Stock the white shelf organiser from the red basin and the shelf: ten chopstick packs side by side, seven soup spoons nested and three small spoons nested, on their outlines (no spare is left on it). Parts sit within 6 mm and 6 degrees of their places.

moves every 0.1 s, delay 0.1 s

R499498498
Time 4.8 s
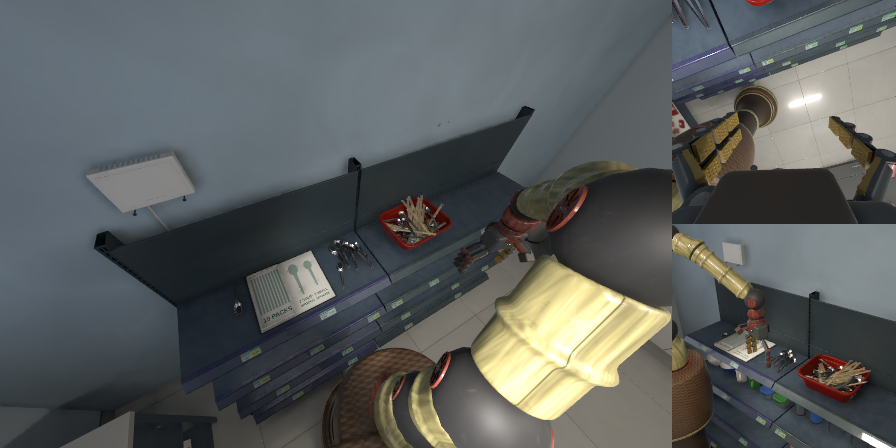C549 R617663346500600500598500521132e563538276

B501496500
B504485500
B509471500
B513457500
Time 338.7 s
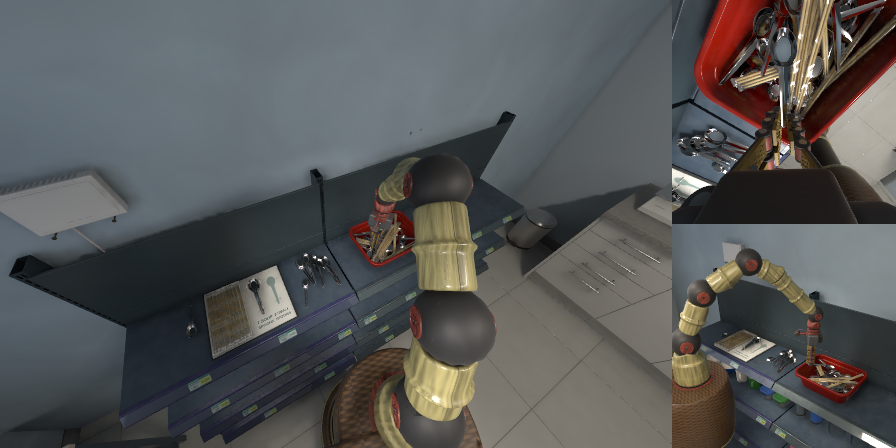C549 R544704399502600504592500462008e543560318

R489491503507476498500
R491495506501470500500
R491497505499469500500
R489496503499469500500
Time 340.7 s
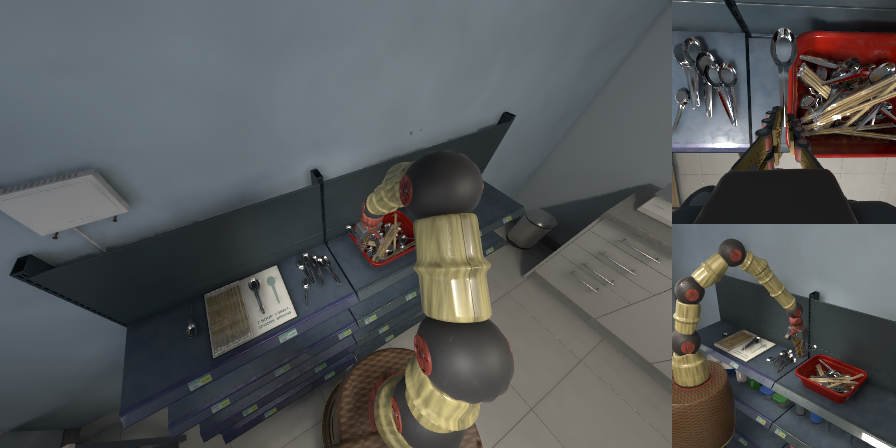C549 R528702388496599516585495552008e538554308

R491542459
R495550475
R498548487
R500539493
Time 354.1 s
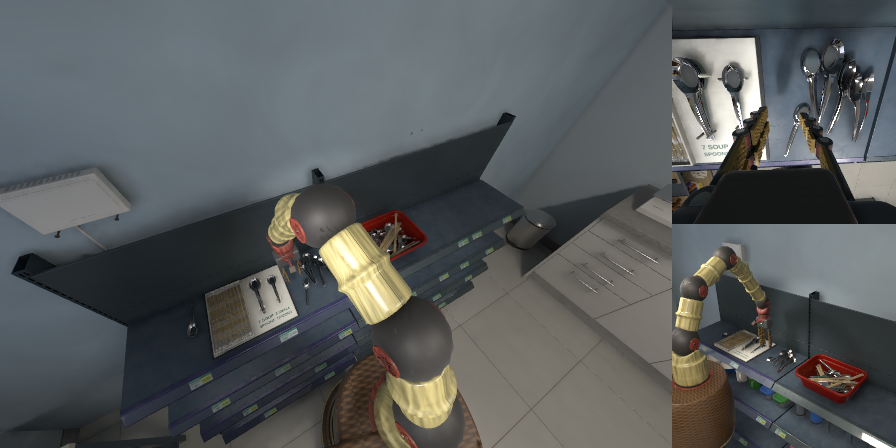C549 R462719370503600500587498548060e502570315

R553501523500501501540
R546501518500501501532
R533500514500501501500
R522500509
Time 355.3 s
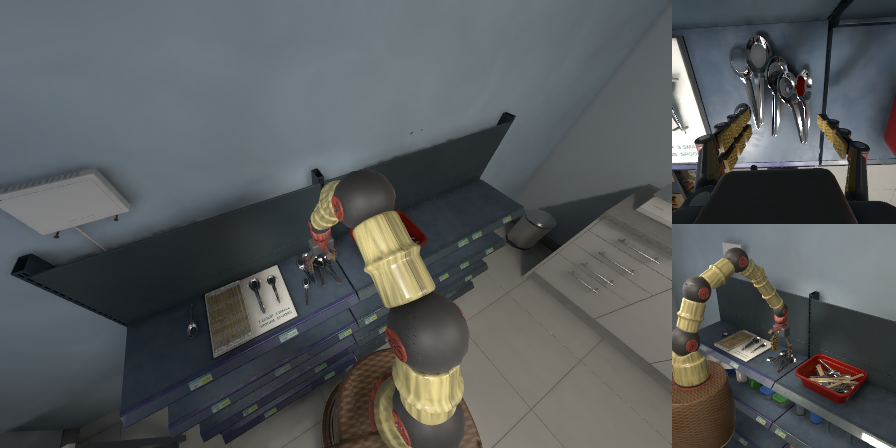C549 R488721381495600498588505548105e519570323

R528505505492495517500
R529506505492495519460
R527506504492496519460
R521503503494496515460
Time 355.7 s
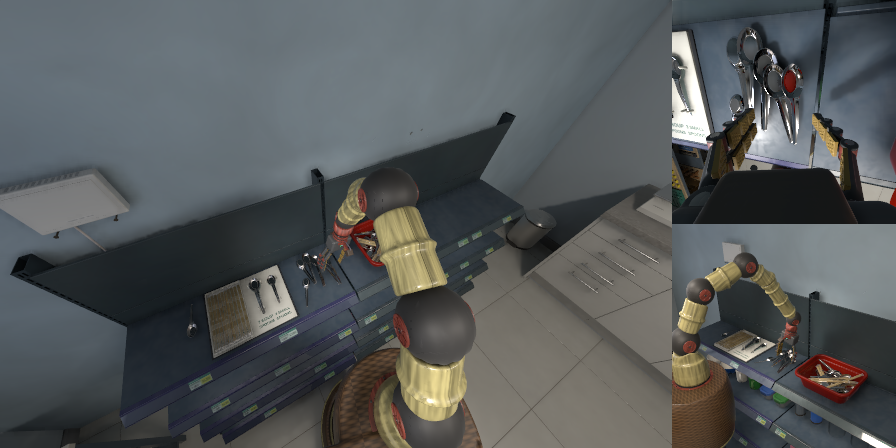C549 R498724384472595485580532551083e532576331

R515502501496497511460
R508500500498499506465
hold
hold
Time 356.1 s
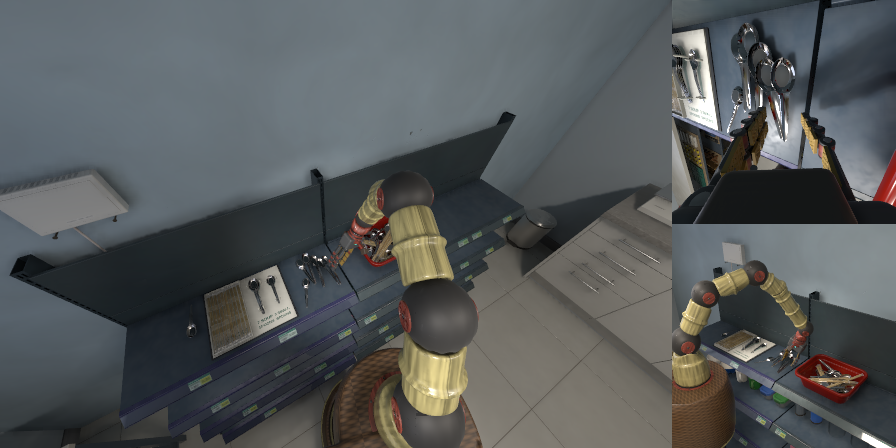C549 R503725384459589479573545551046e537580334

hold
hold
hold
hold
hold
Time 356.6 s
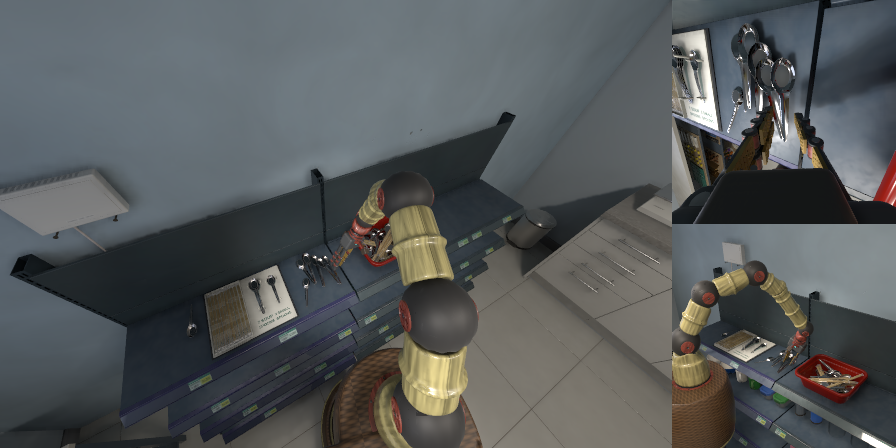C549 R503725384460589479573545551034e537580334

R498505496500499500488
R495512494
R493517494
R493515496
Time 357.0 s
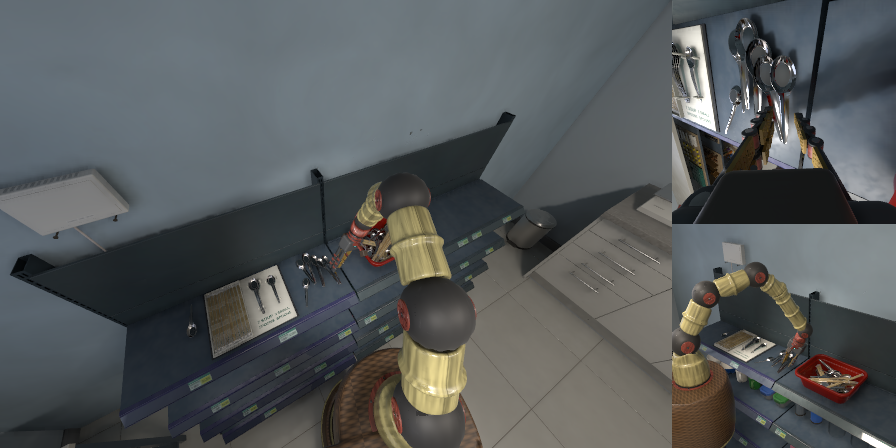C549 R501730383460589479573545552034e536583336

R494512495
R496508496
R499503497
hold
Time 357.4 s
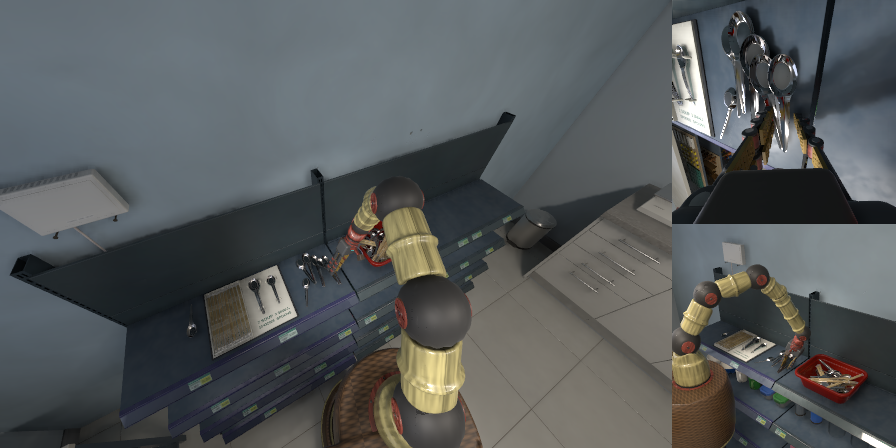C549 R499734382461589479573544552033e534585337

hold
R500500499500500501482
hold
R501498499500500500500
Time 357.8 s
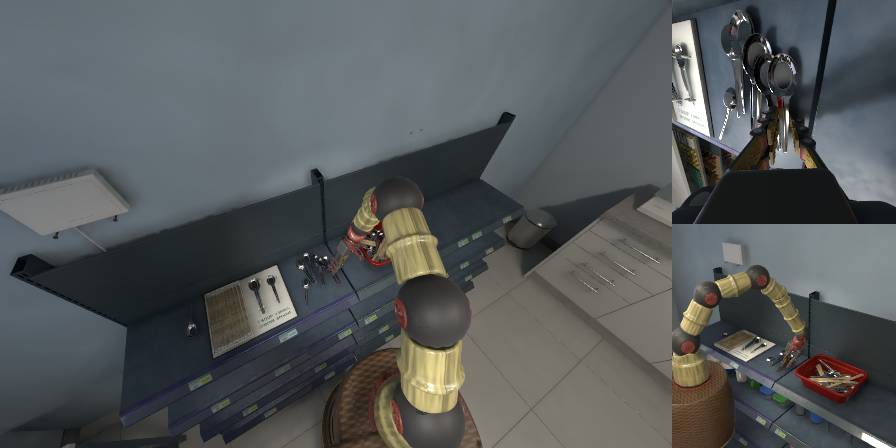C549 R499734382460589479573545552016e535586337

hold
hold
hold
hold
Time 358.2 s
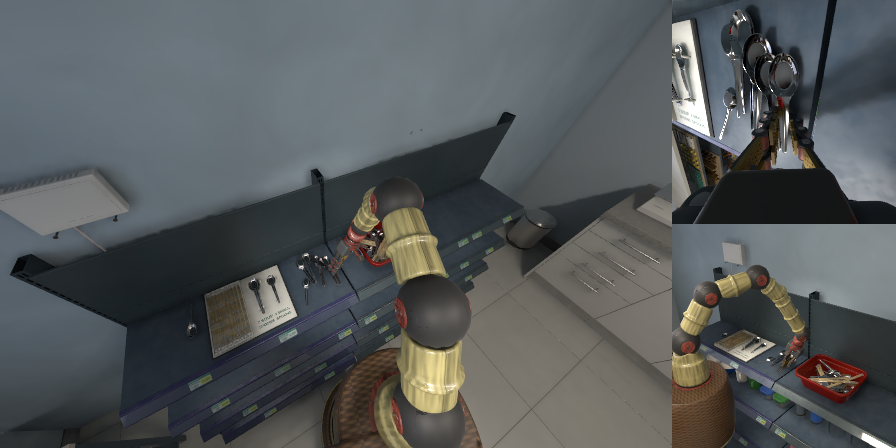C549 R499734382460589479573545552015e535586337

hold
R501489499
R501480499502500498500
R502476500507501489500
R501480498512501481500
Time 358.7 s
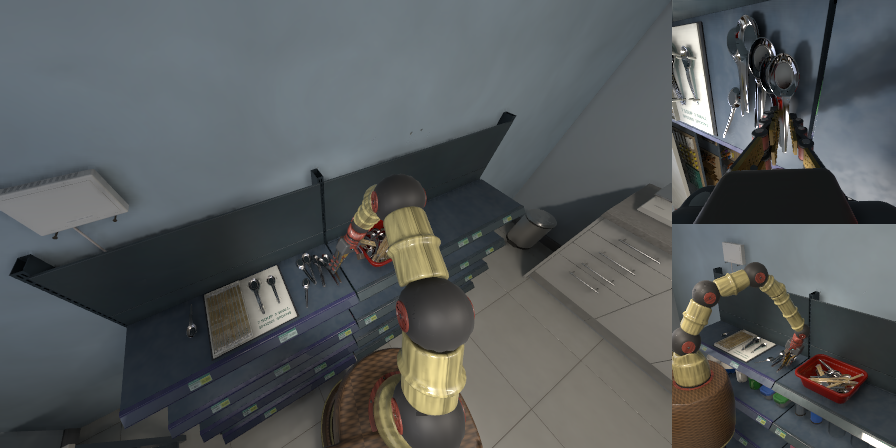C549 R499729382465592483576538553015e533579332

R498482498515501477500
R496485498516501476500
R490484497514502479500
R480482493512502483500
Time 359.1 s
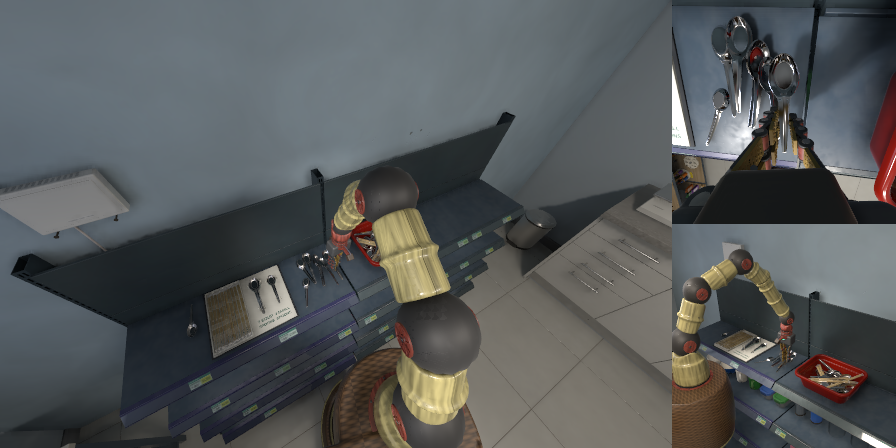C549 R498722382496600504583501556015e521568321

R466482488509502488500
R450487479
R439491473501501498500
R436494471500502500500
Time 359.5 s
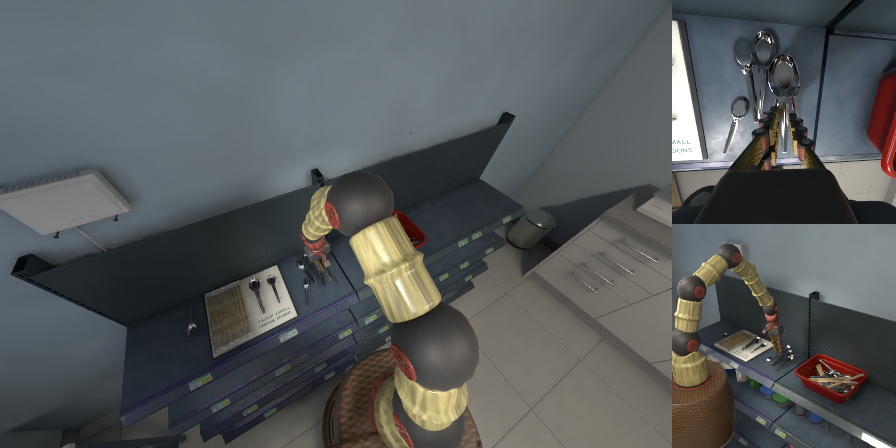C549 R479717374508599512584487553015e508565311

R436495472
R437495472499502502500
R437494472
R437494471499502501500
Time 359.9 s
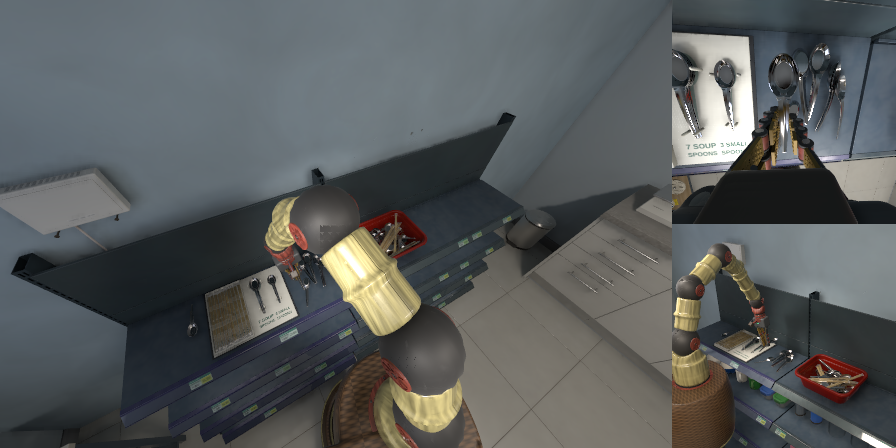C549 R452715363508599512585487551015e495567305

R440495473
R446496476
R458500481499501502500
R472506486
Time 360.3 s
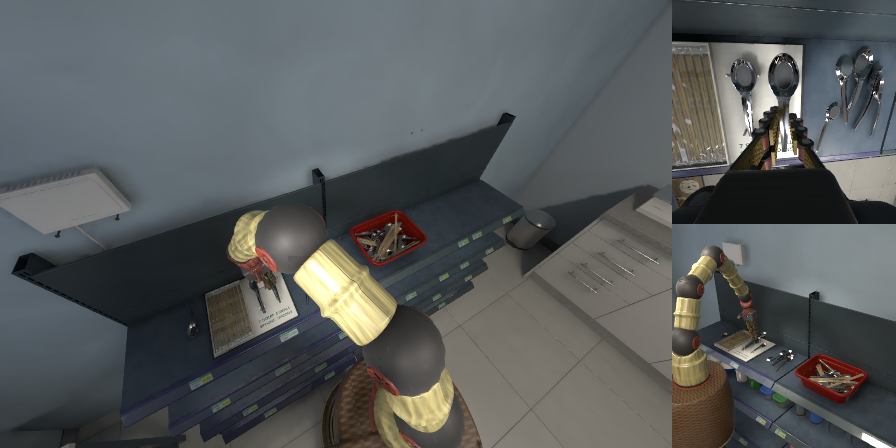C549 R430714353509599511586487550015e484571300

R485513492500501501500
R493516496
R499513498
hold
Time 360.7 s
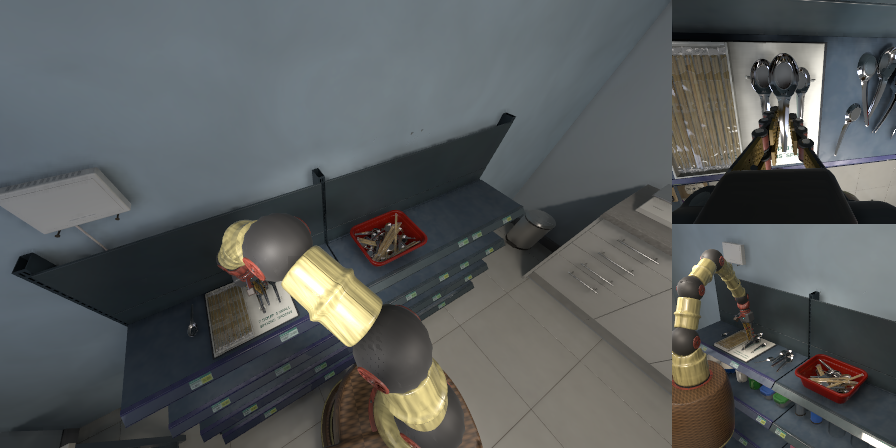C549 R425720351508599511586487549015e480576300

R501499499
hold
hold
hold
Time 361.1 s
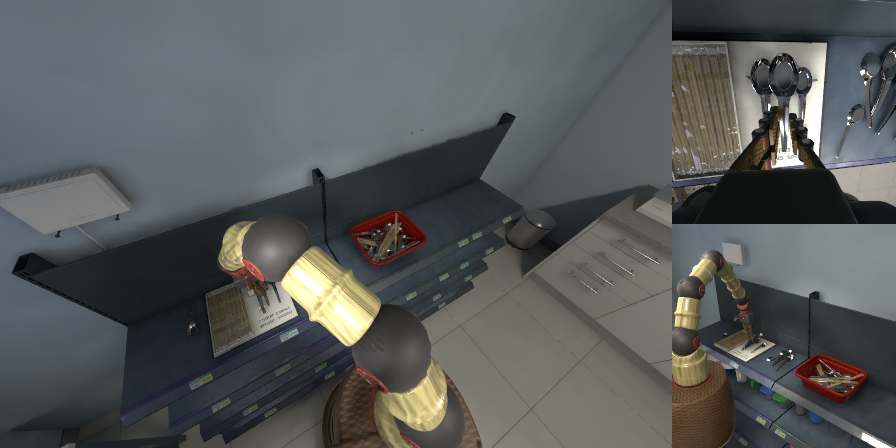C549 R425721351508599511586487549015e479576300

R497499497497500501500
R492500495495500502500
R488501493493499503500
R487502492492499503500
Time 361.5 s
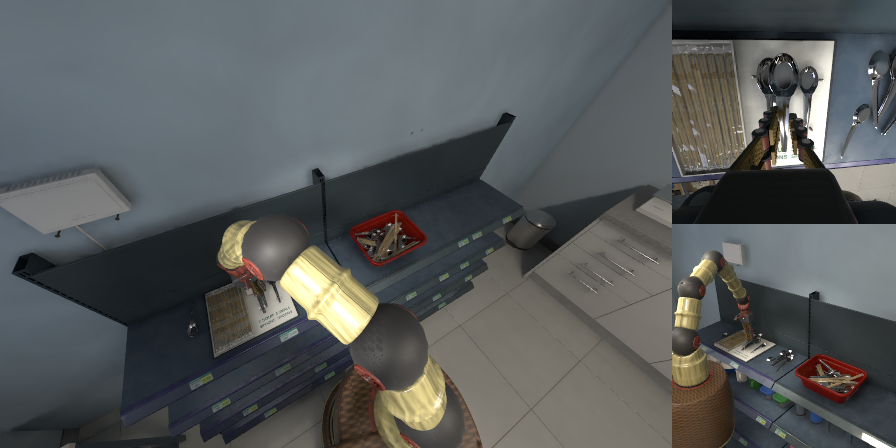C549 R421721349506600505586492550015e478578302

R490507494494499502500
R496511496497500501500
R500510498
R501507499
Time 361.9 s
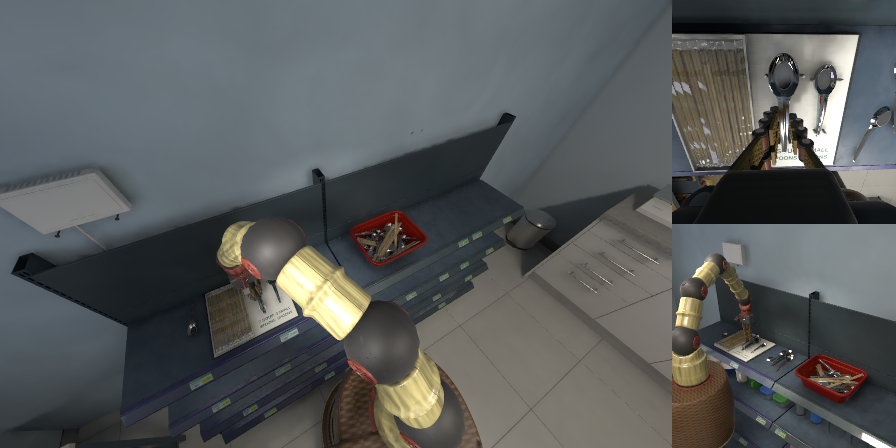C549 R419726348505600499586497551015e476582304

hold
R502500499500500500510
hold
hold
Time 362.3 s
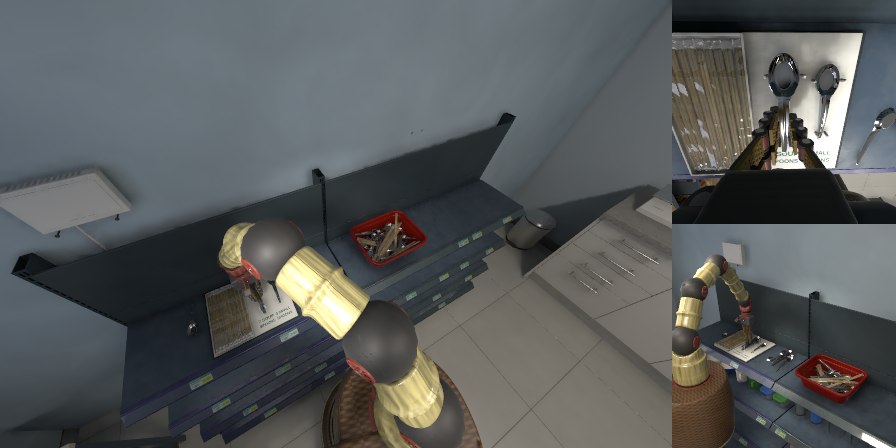C549 R419727348504600499586497551015e476583304

hold
R501498499
hold
hold
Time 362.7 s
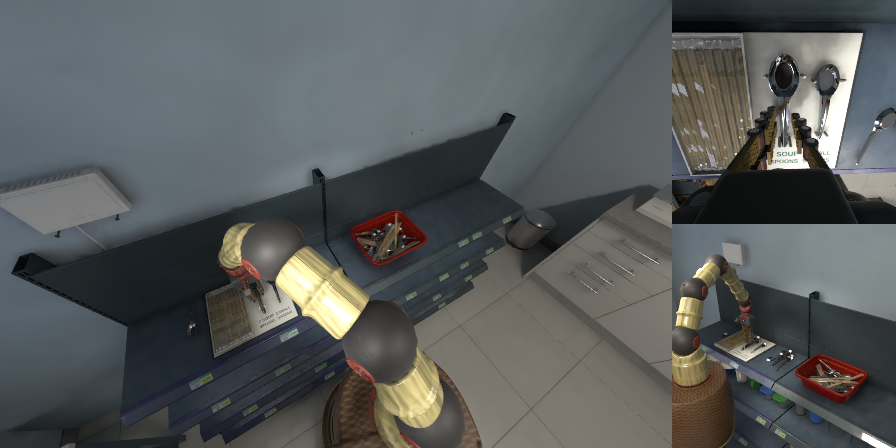C549 R418727348504600499586497551025e476583304

hold
hold
R502489499
R505480501500500501520
R515473505500499502500
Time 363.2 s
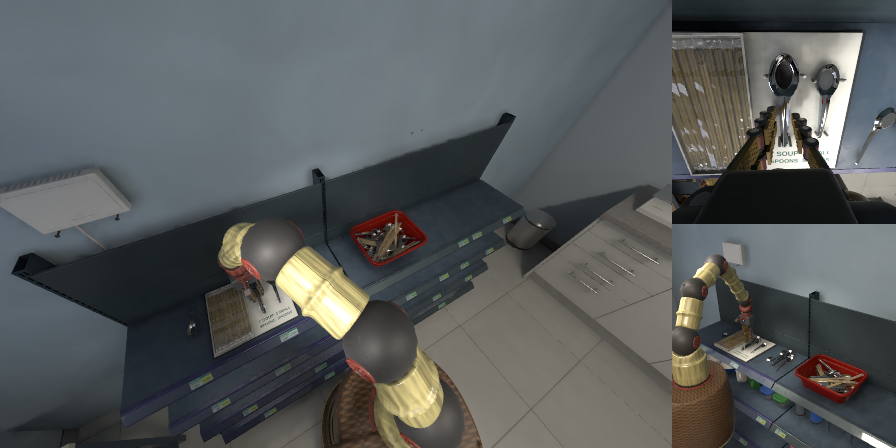C549 R419725348504600499586497551025e478580303

R529475510499498503500
R543483517498497505500
R554493522497496506500
R560499524497495507500
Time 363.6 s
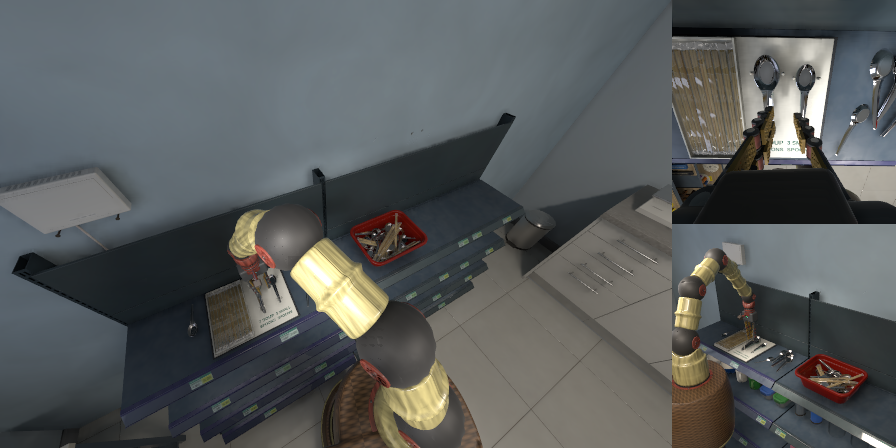C549 R432717354498600497584503554039e490572307

R559499524498495507500
R559499523498496506500
R559498523498496506500
R560499523498495506500
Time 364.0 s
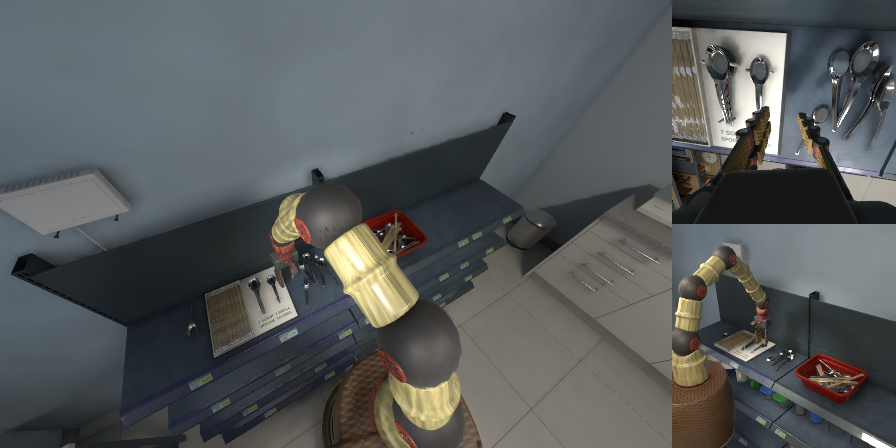C549 R455717364488599493580514558045e505568313

R560498524498495507500
R560499523498496506500
R558499523498496506500
R553499520498496505500
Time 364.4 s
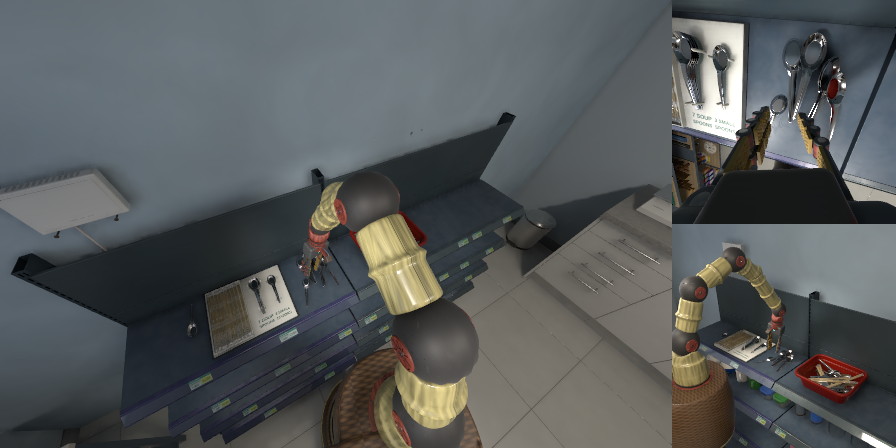C549 R480717374479597489574524563045e521569320

R545500517499496505500
R532505512499497504500
R521511506
R509514502500499500500
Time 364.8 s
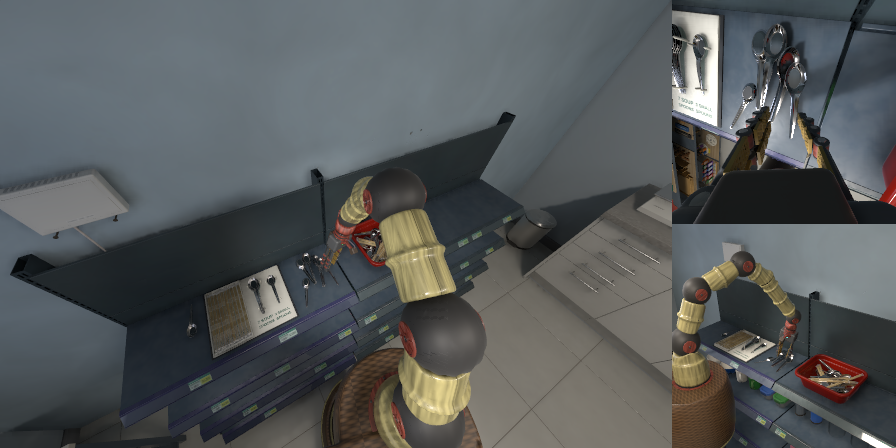C549 R496719381472595485569531565045e529573326

R501513500
R499508498
hold
hold
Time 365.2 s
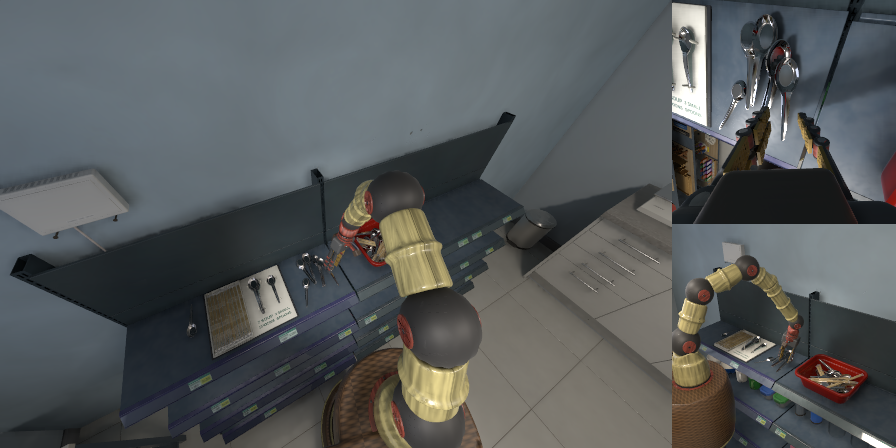C549 R497724381472595485569530566045e530575328

hold
R501502498499502501478
R500507498498504501500
R500511497496506501500
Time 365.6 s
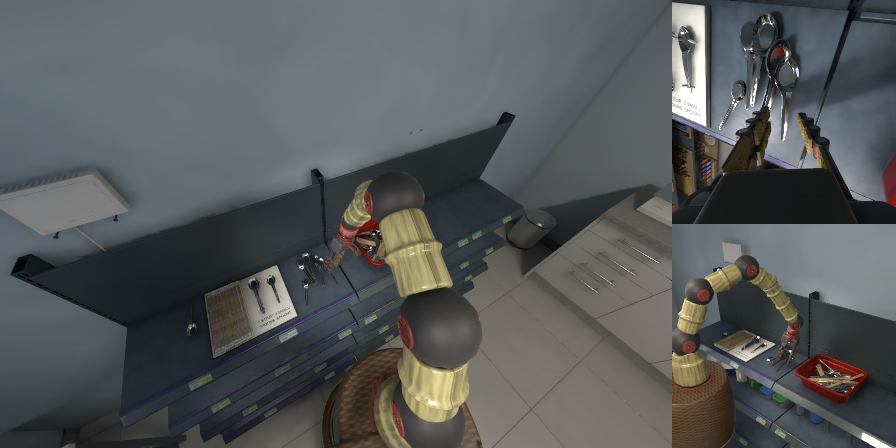C549 R497725381472595485570531564045e530577329

R499513497496506501500
R498513496498504501500
R498513495
R498510496
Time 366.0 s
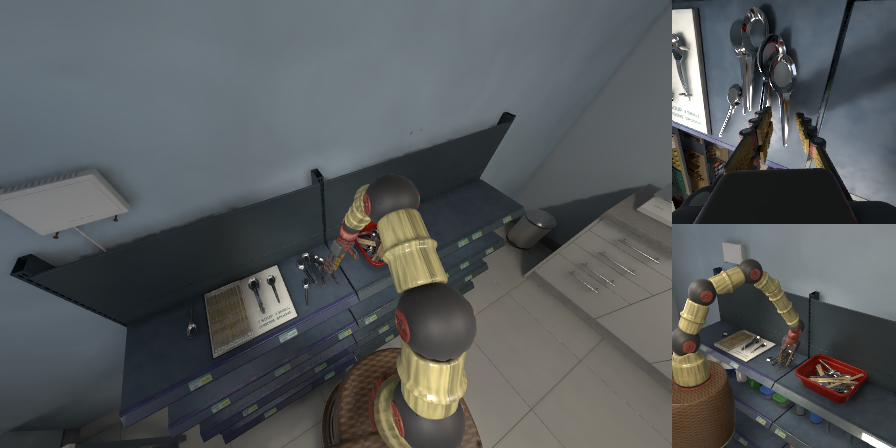C549 R496731380470594482574535558031e529581331

R498507497
R499503499
hold
hold
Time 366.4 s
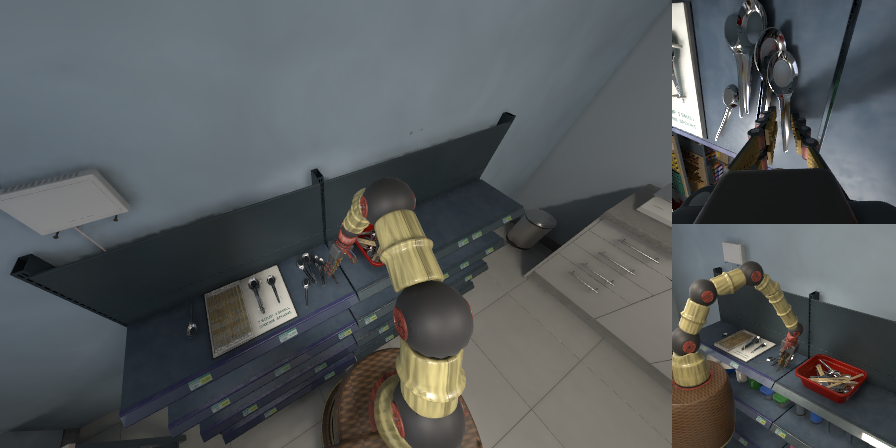C549 R495734379470594483574535558023e529583333

R502498499500500500486
hold
hold
hold
hold
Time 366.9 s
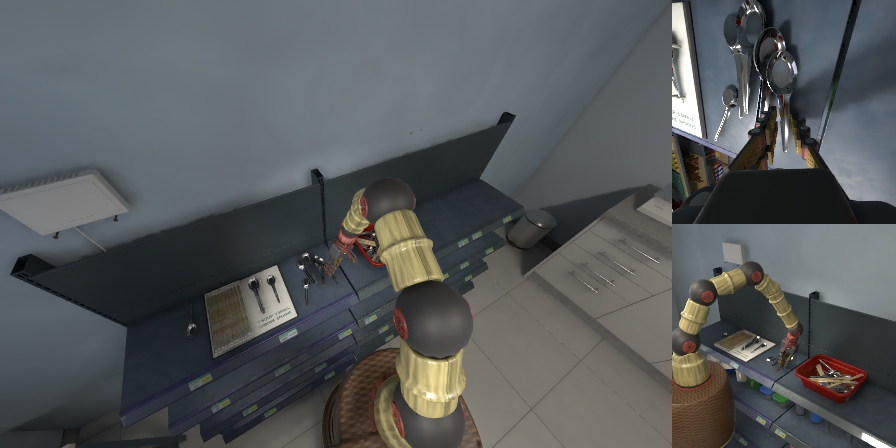C549 R495734379470594483574534558017e529583332

hold
hold
hold
hold
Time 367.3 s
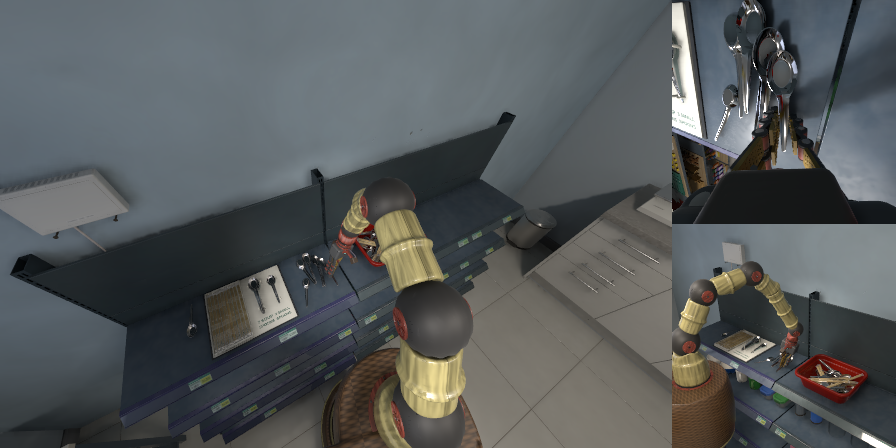C549 R495734379470594483574534558014e529583332

hold
R501490499
R501481499501500499500
R502477499507501492500
R502479498513501484500
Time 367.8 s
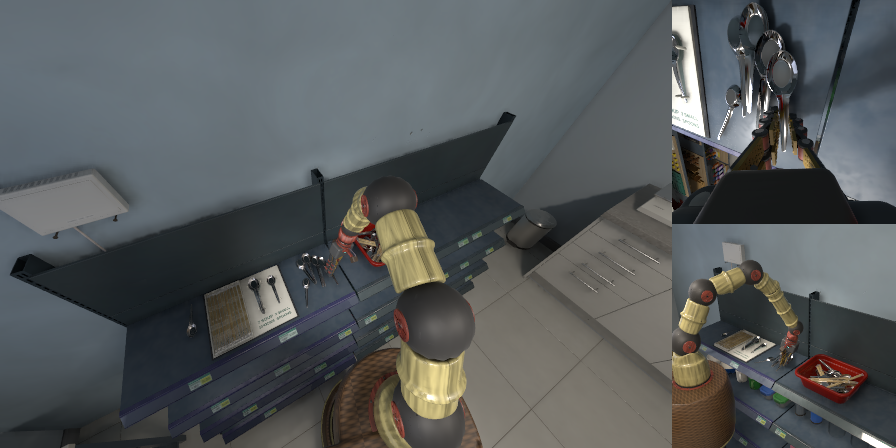C549 R495730379471595484574532559014e528577328

R499481498516501481500
R496484499515501482500
R492485498514502484500
R481483495512502487500
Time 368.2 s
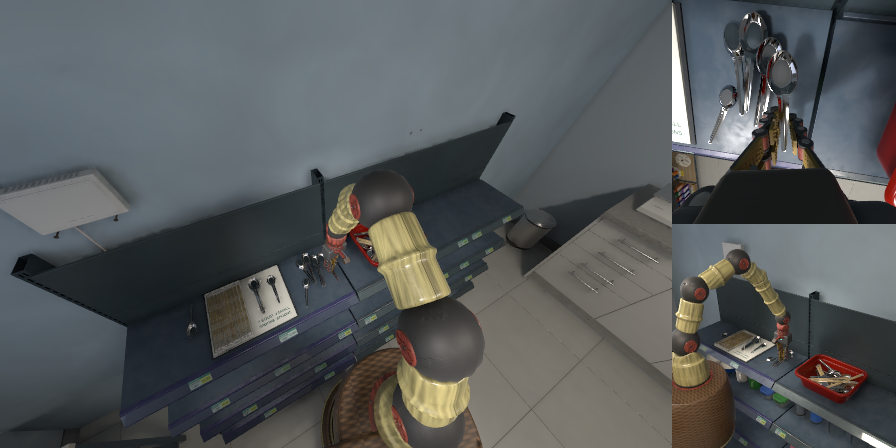C549 R494723379496600505579500561014e519568318

R468482488509503490500
R454486480504503494500
R444491475501503498500
R440494474500503501500
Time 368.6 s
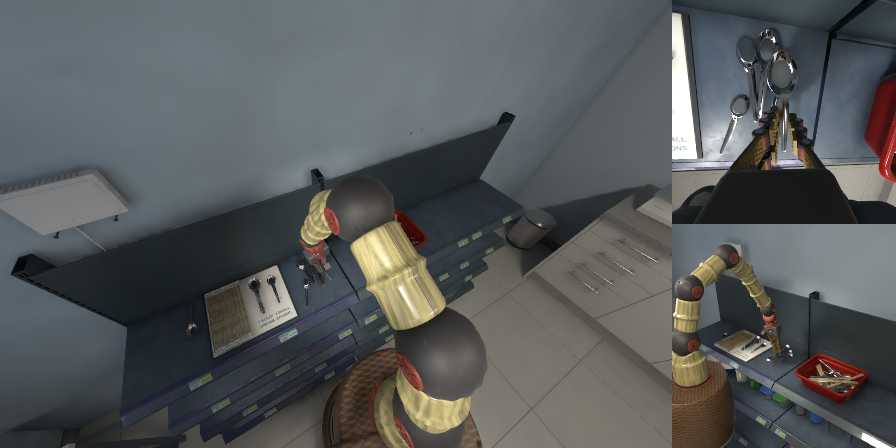C549 R479717373509598516581484557014e506566308

R440495474500503501500
R441495474499503501500
R441495474499503501500
R441494475499503502500
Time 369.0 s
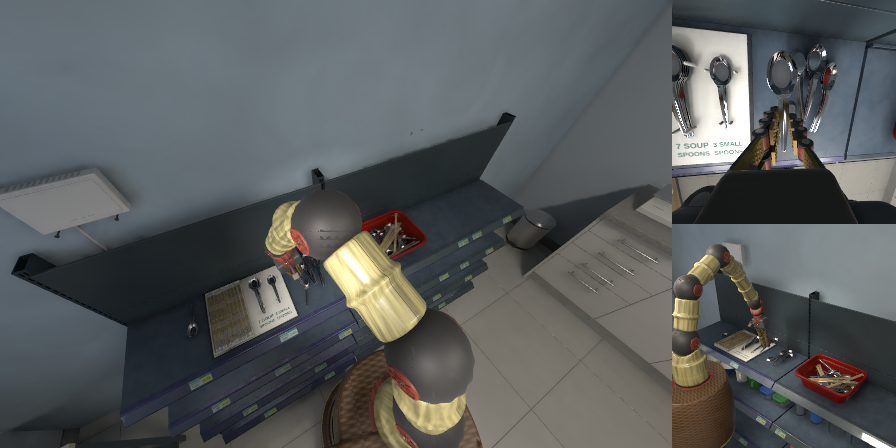C549 R454716363510598516583483553014e494568302

R444495475500503502500
R451496478500503501500
R460499482500502501500
R473506487499502501500
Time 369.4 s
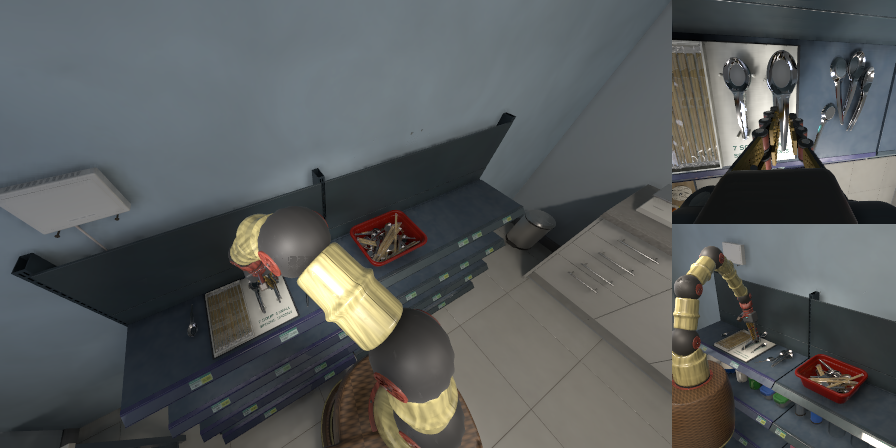C549 R432714354510598515585483549014e484572298

R484511492
R493514496
R497513498
hold
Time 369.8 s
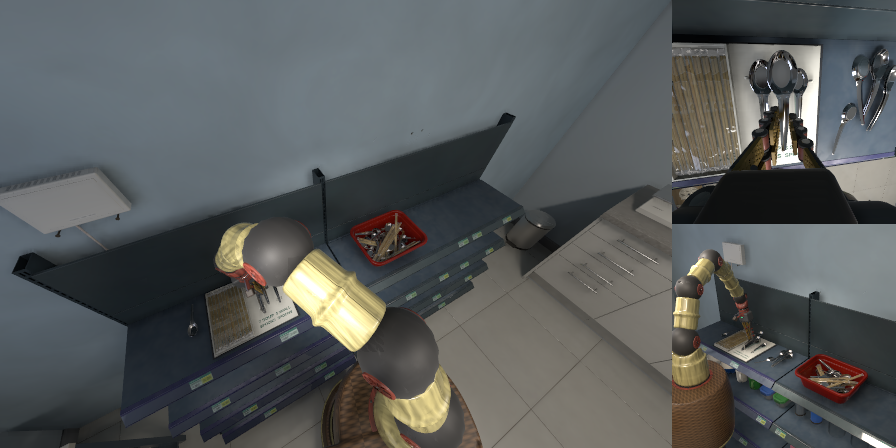C549 R425720351510598514586484548014e480577298

hold
R502498499
hold
hold
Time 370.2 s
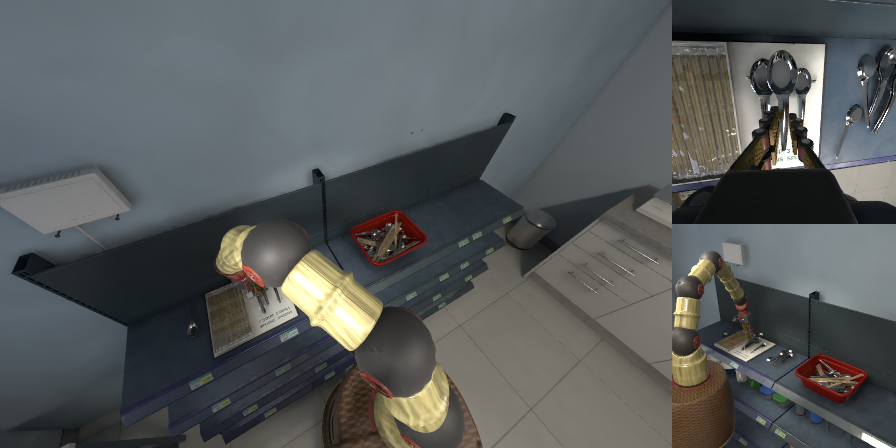C549 R425721351510598514586484548014e479577299

hold
R498498497500500498500
R494499494499500495500
R488500492499501491500
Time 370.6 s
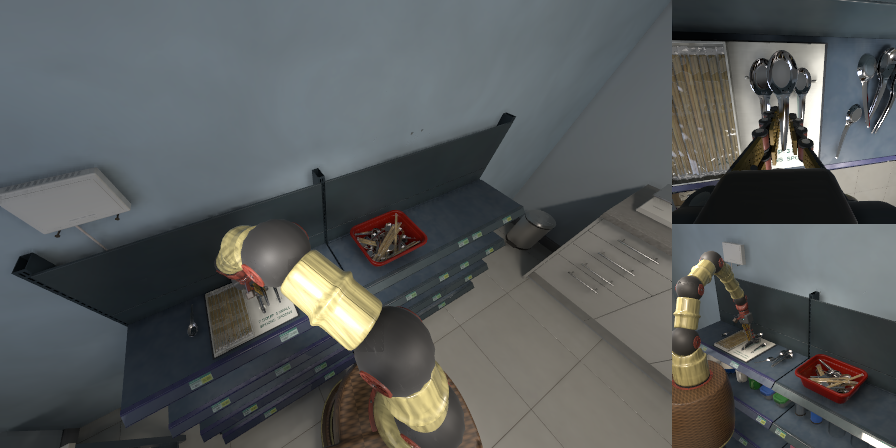C549 R424721350512598514586483548014e477579298

R486501492498501490500
R489505493499500492500
R495508495499500495500
R500508497
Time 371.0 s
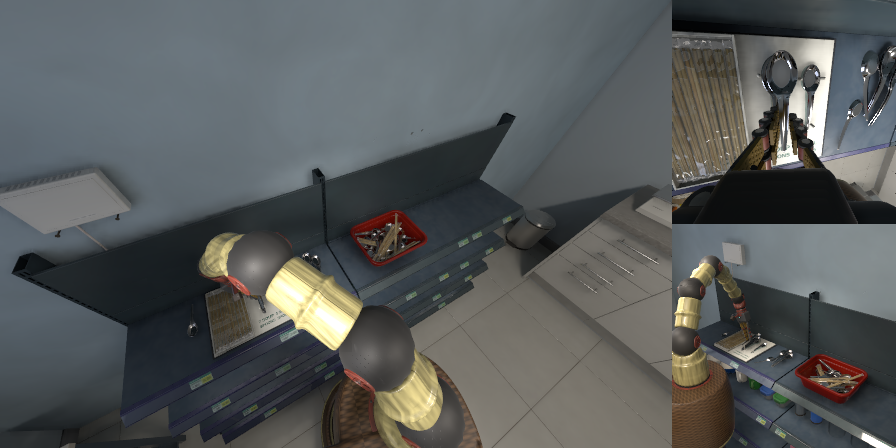C549 R419723347524596512583473548014e470587298

R501505499
R502503499
R501500500500500500510
hold
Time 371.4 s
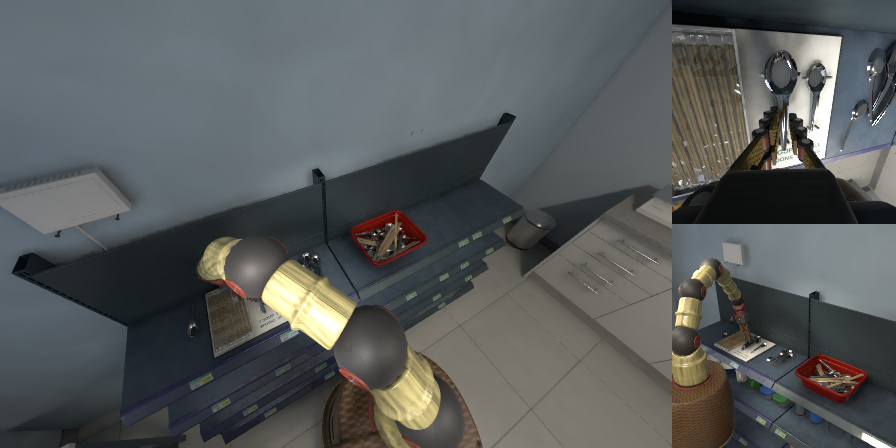C549 R419726347525596511583473548014e469589299

hold
hold
hold
hold
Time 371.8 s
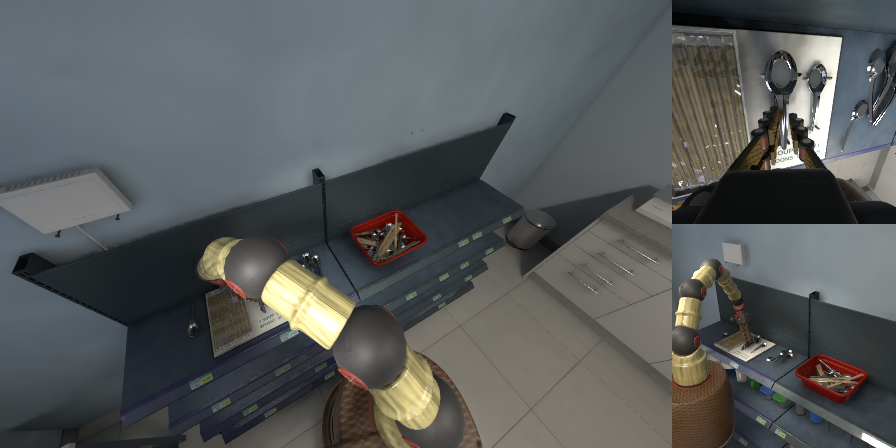C549 R419726347525596511583472548022e469589299

hold
hold
hold
hold
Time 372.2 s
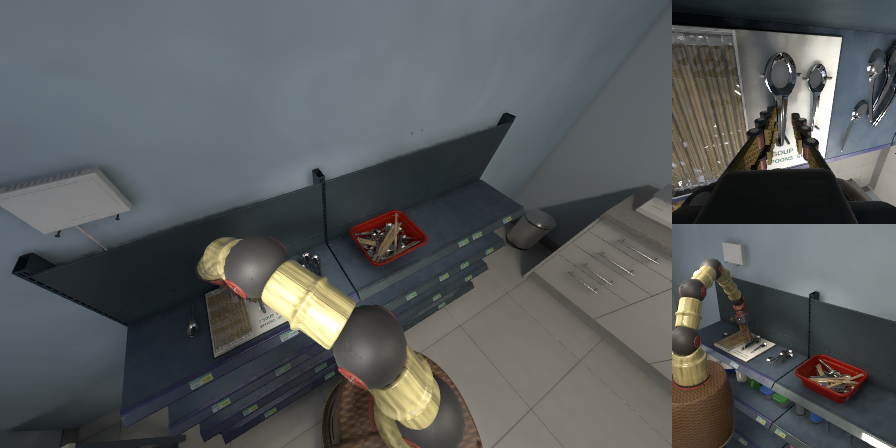C549 R419726347525596511583472548025e469589299

R501493499
R502488499500500501504
R502487499499500505500
R502491499498501509500
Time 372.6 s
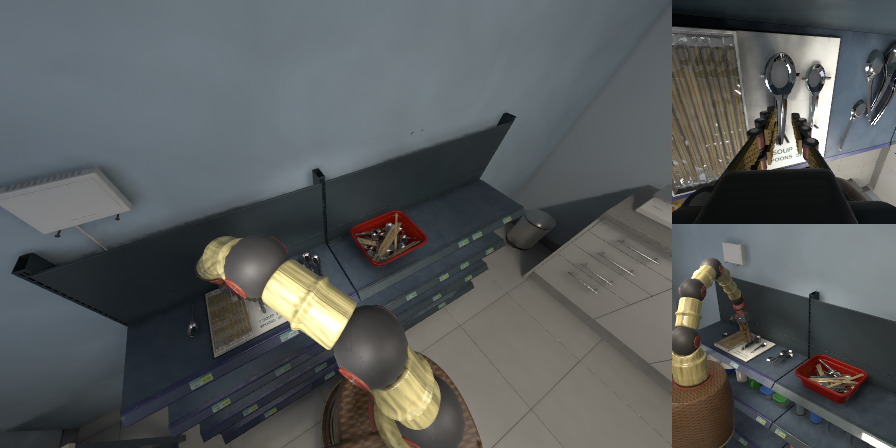C549 R419724347524596511583473548025e471586299

R502492500497501514500
R502491500496501517500
R503492500496501515500
R502493500497501511500
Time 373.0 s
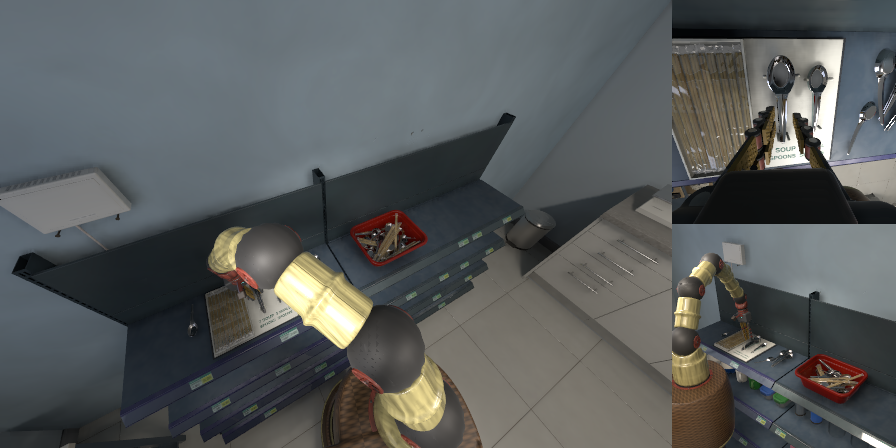C549 R419721348505600506587493548029e479578300

R501496499499501506500
hold
R501499499
hold
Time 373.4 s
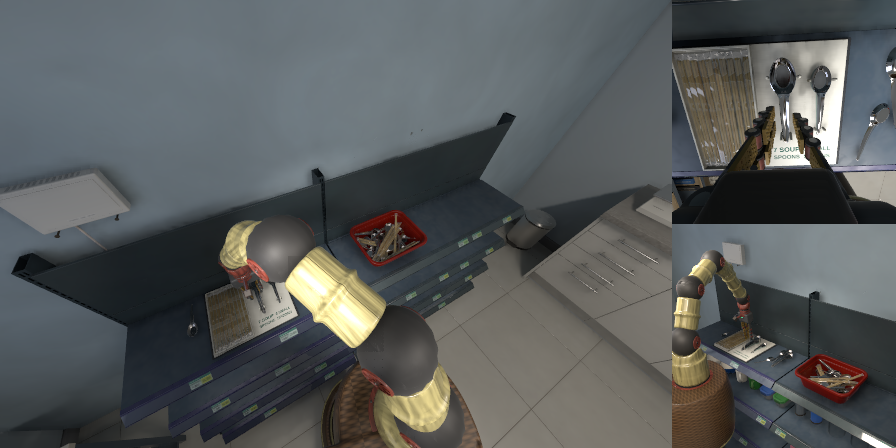C549 R418720348497600505588500547029e481576300

hold
hold
hold
R505490501
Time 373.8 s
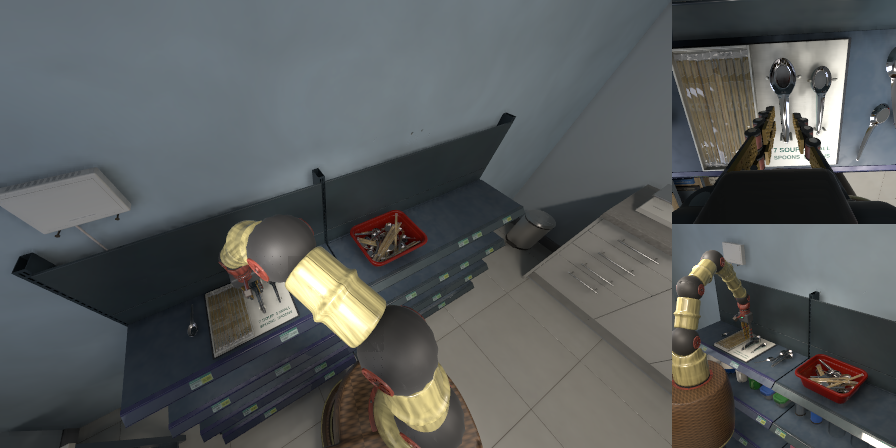C549 R419720348497600505588500547029e481576300

R509483504499500500534
R521483512
R535490519499501501500
R547496527499502501500
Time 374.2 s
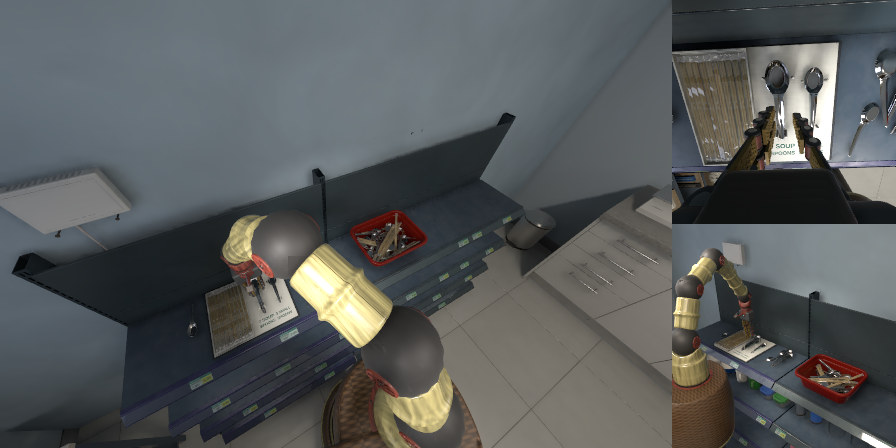C549 R425715352497600504588501547029e488572302

R553498532499502501500
R556500533499502501500
R556500533
R555500532500502500500
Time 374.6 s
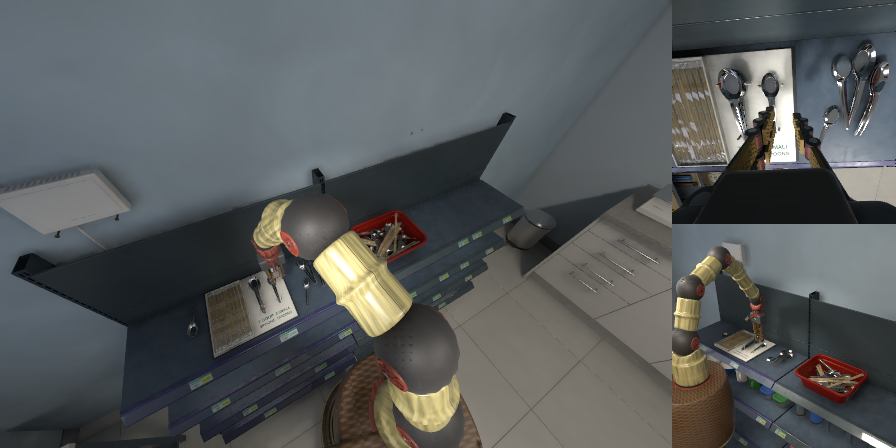C549 R446715365495600502590504544031e499570309

R553499531500502500500
R548500528499502500500
R541501523
R530506517500501500500
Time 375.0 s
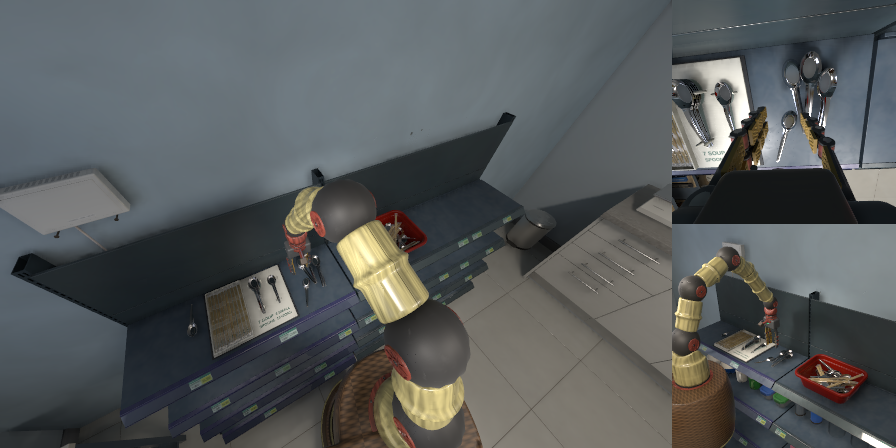C549 R466716377494600501591505542063e508570316

R519511511
R509514505
R504514502
R502508500
